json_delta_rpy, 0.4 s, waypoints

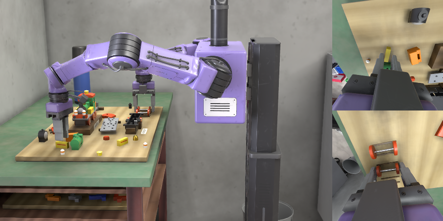R 374 -312 39, 0 0 -100, 100 5 0, 66. L 585 183 63, 0 0 -100, -23 -97 0, 23. Base. Camera 53 1684 526, 11 -96 -24, -99 -11 -2

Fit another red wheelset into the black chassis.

{"right": {"position": {"x": -0.1, "y": 0.0, "z": -0.9}, "grip": 0.28}, "left": {"position": {"x": -0.2, "y": 0.0, "z": 0.1}}, "base": {"forward": 0.2, "left": 0.0, "turn_left": 0.0}}
